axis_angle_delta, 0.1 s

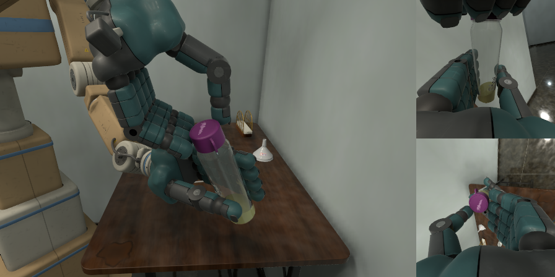R 721 107 335, 31 39 -87, -67 -55 -49, 35, tips 0 -44 180, 43 17 184, 14 17 184, -14 17 184, -43 17 184. L 766 156 217, 99 7 12, 11 -92 -38, 42, tips 0 38 195, 43 -30 197, 14 -30 197, -14 -30 197, -43 -30 197. Camera 963 -137 459, -60 70 -40, 75 66 2

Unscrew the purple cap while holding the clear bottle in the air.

right position: 0.0 -0.1 0.0; rotation: -0.30 -0.40 0.87 11.6; gripper: 3.1; thumb: 0.0 0.1 0.0; index: 0.0 -0.5 0.0; middle: 0.0 -0.4 0.0; ring: 0.0 -0.5 0.0; little: 0.0 -0.5 0.0
left position: -0.1 0.1 0.1; rotation: -0.84 -0.51 -0.16 0.6; gripper: 2.7; thumb: 0.0 -10.9 -6.1; index: 0.0 5.6 -1.8; middle: 0.0 5.6 -1.8; ring: 0.0 5.6 -1.8; little: 0.0 5.7 -1.9
